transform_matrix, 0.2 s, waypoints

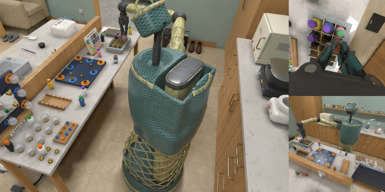R 753 -491 130, 0 0 -100, -92 -38 0, 18. Base. Camera -458 755 1015, 43 -57 -70, -78 -63 2
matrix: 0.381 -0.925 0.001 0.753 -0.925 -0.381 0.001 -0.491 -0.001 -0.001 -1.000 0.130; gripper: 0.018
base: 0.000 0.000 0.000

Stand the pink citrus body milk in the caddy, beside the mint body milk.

matrix: 0.381 -0.924 -0.001 0.753 -0.924 -0.381 0.002 -0.490 -0.002 0.000 -1.000 0.110; gripper: 0.012
